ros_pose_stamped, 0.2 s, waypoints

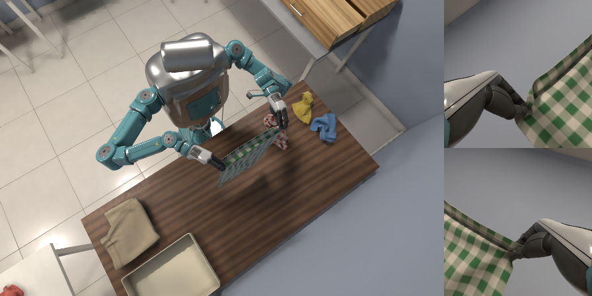R 511 -151 557, 70 40 -60, 61 12 79, 0, tips 14 40 126, 21 51 126, 4 50 126. L 516 149 556, 76 -17 -62, -61 14 -78, 0, tips 14 -34 125, 17 -47 124, 5 -48 126. Base. Camera 681 -272 1487, -24 17 -96, 57 82 0
right_pose: {position: {x: 0.5108, y: -0.1507, z: 0.5572}, orientation: {x: 0.523, y: 0.725, z: 0.408, w: 0.185}}
right_gripper: {position: 0.0000}
right_thumb: {thumb_x: 0.0138, thumb_y: 0.0401, thumb_z: 0.1261}
right_index: {index_x: 0.0206, index_y: 0.0511, index_z: 0.1258}
right_middle: {middle_x: 0.0038, middle_y: 0.0502, middle_z: 0.1262}
left_pose: {position: {x: 0.5157, y: 0.1492, z: 0.5562}, orientation: {x: -0.562, y: 0.703, z: -0.341, w: 0.271}}
left_gripper: {position: 0.0000}
left_thumb: {thumb_x: 0.0137, thumb_y: -0.0339, thumb_z: 0.1251}
left_index: {index_x: 0.0173, index_y: -0.0475, index_z: 0.1243}
left_middle: {middle_x: 0.0048, middle_y: -0.0481, middle_z: 0.1264}
base: {forward: 0.0000, left: 0.0000, turn_left: 0.000}

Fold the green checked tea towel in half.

right_pose: {position: {x: 0.5112, y: -0.1513, z: 0.5569}, orientation: {x: 0.524, y: 0.725, z: 0.408, w: 0.185}}
right_thumb: {thumb_x: 0.0178, thumb_y: 0.0676, thumb_z: 0.1163}
right_index: {index_x: 0.0193, index_y: 0.0335, index_z: 0.1186}
right_middle: {middle_x: 0.0048, middle_y: 0.0409, middle_z: 0.1212}
left_pose: {position: {x: 0.5156, y: 0.1496, z: 0.5563}, orientation: {x: -0.562, y: 0.703, z: -0.341, w: 0.271}}
left_thumb: {thumb_x: 0.0169, thumb_y: -0.0568, thumb_z: 0.1169}
left_index: {index_x: 0.0196, index_y: -0.0355, index_z: 0.1196}
left_middle: {middle_x: 0.0050, middle_y: -0.0405, middle_z: 0.1220}
base: {forward: -0.0002, left: 0.0004, turn_left: 0.001}
